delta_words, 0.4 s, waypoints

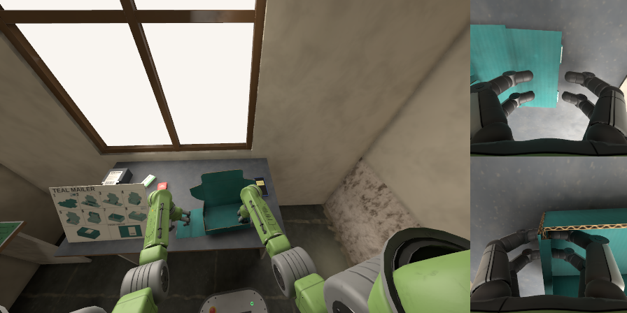R 72 852 370, 0 100 0, -99 0 -14, 4, tips 18 -11 129, 18 9 129, -18 9 130, -18 -11 129. L -297 851 347, 9 100 0, -99 9 -15, 44, tips 18 30 131, 18 -30 131, -18 -30 131, -18 30 131. Base. Camera 865, 0 70 71, 100 0 0

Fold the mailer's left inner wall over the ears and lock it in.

R down 7 near 1 tipaway 0 close 4t500512492i500480487m500479485r500520487 L down 10 away 1 tipaway 0 open 1t500500500i500500500m500500500r500500500 B500500500
